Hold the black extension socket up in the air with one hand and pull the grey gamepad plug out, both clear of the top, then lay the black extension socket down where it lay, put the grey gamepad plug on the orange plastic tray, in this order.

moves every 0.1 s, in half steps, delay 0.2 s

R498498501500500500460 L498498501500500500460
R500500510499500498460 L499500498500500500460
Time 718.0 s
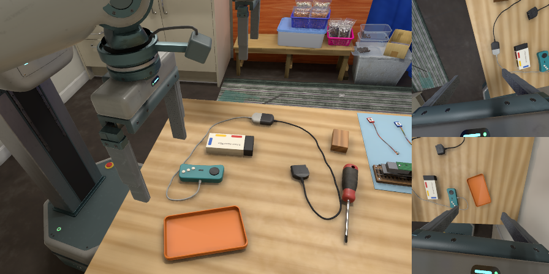C543 R474589324500600500466500406128e394533296 L523597443500600500466500406128e484541518

R501504522500498497460 L501504494500500500460
R508512547498494494478 L506514485501500502471
R515520576497492490500 L512522473501500504500
R522528603498488487500 L518534461502498506500
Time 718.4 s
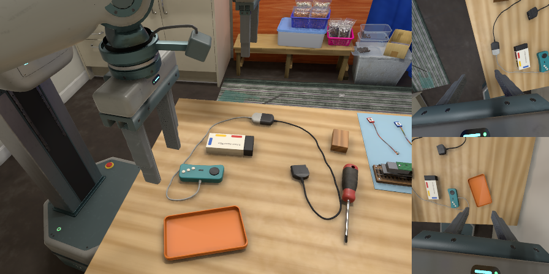C543 R474590326501600500466500406066e394533296 L523598442500600500466500406072e484541518

R526534621498488484500 L526544451502498506500
R526536628498486484500 L528552441503498508500
R527534632497486482500e556510541 L530554437503498508500
R527534632497486482500e562510549 L530556437503498508500
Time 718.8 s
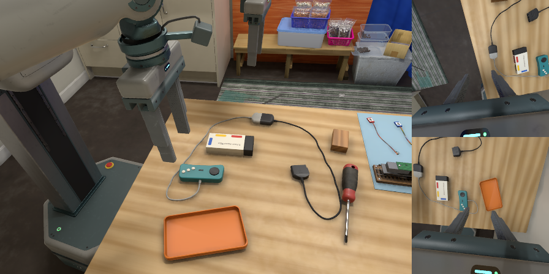C543 R478595343509600498473500404066e399535299 L527604435496600501467500406066e486544509

R525536634500486483500e561512552 L530556437503498508500
R525536634500486483500 L530560437503498508500
R527536632500486483500 L529562438503498508500
R527534632497486482500 L522564446502498506500
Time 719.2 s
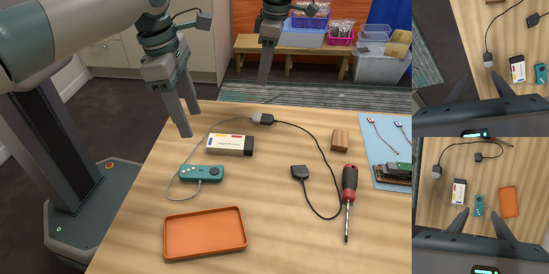C543 R483602366519598497481501402066e409537307 L532614424489599504468500405066e486549491

R527534632497486482500 L516566455502498506500
R525532626497486482500 L506562471501498504500
R521530614498486484500 L498556484502498503500
R516524591500490487500 L493544498501500502500
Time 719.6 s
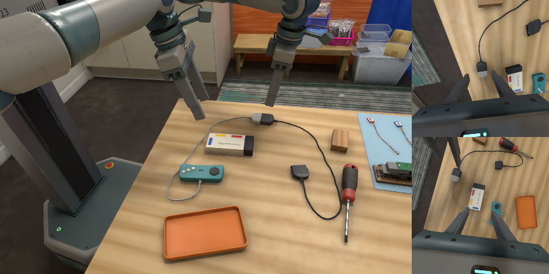C543 R489608388528596497489500401066e420539318 L537625415484599505469500405066e483555470

R511516564500492490500 L491530502501500502500
R506508538 L492516503
R502502519
hold
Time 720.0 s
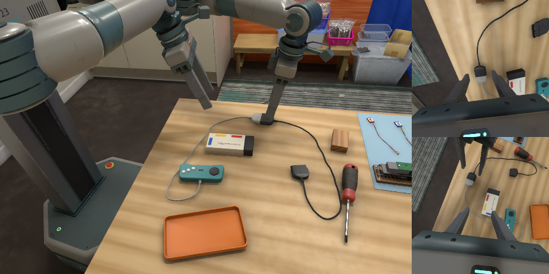C543 R492612403535594498495500400066e428542329 L536633414482598506469500405066e479560460

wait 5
R497496500
hold
hold
L491506504
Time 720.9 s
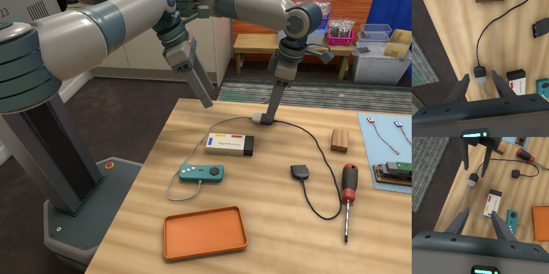C543 R492612404536593498495500400066e429543330 L537634413482598506470500405066e479561459

L486518505
L483534508
L483542508
L483544508
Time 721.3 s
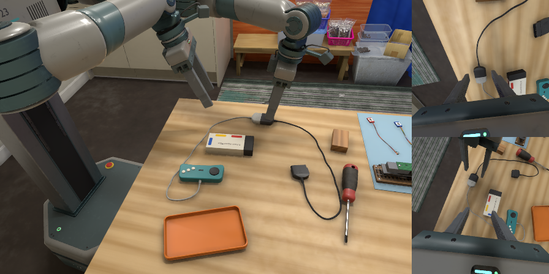C543 R492612404536593498495500400066e429543330 L536635413482598506470500405066e479562460

L485538506
R497498502 L486526505
L490516503
L492508503
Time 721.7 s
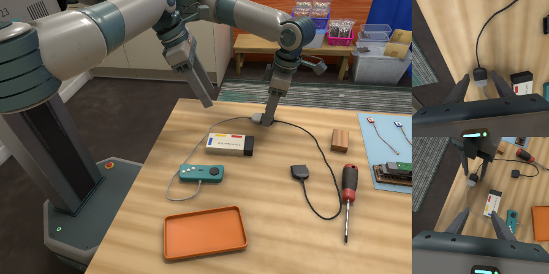C543 R492612404536593498495500400066e429543330 L534642414482598506470500405066e480566465

hold
hold
L497496502500500500462
hold
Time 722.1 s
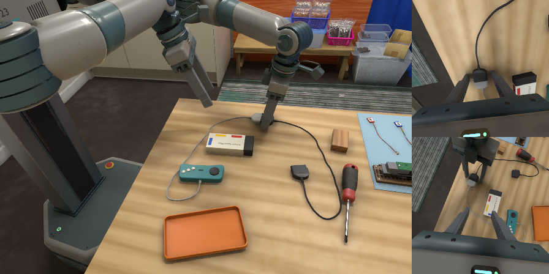C543 R492612404536593498495500400066e429543330 L533645415482598506470500405066e480568466

L496496501
hold
hold
hold
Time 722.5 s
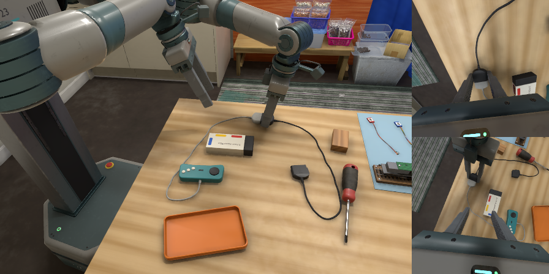C543 R492612404536593498495500400066e429543330 L534645415482598506470500405042e480568465

hold
hold
L492496503e498494494
L491494504
L491494504
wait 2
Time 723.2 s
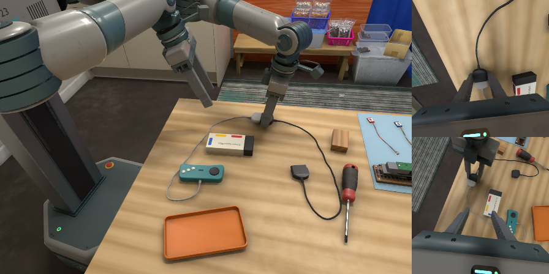C543 R492612404536593498495500400066e429543330 L533644415482598506469500405042e481567466

hold
R501498502 L496486501
R505498506 L493470500500498500500
R512498516 L484442499500492500500
R518498524 L469422498500484500500
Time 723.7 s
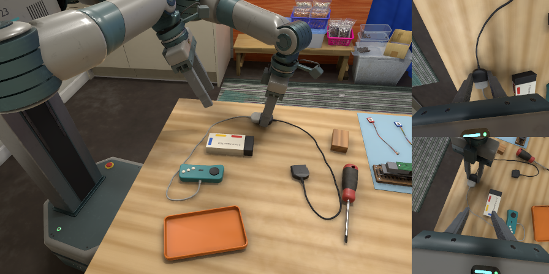C543 R492612404536593498495500400066e429543330 L533644415482598506470500405042e481566467

R524498532 L443414498500476500500
R529496536 L418418494500472500500
R527498532 L408432494500472503500e513470570
R523498528 L412446493500474503500
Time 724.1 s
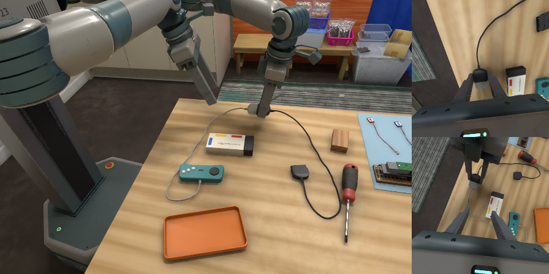C543 R495612408536593498495500400066e432543334 L529633414482598505477500403042e484561475

R516498518 L431464494500480503500
R510498513500500500500 L451476494500486503500
R505498506 L470488497
hold
